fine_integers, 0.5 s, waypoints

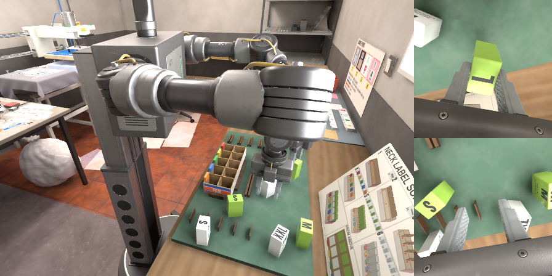R 444 -224 151, 0 0 -100, 96 -27 0, 42. L 574 -22 128, 1 0 -100, 68 73 0, 33. Base. Camera 315 -747 648, -9 85 -51, 99 10 -1
44367,-22447,15118,25051,18945,-46,4200,57408,-2208,12796,11499,29174,6,3319,0,0,0

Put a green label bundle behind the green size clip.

54951,-28221,12322,25041,18927,-20,4200,49079,-668,17337,-48,31417,-67,2354,0,0,0
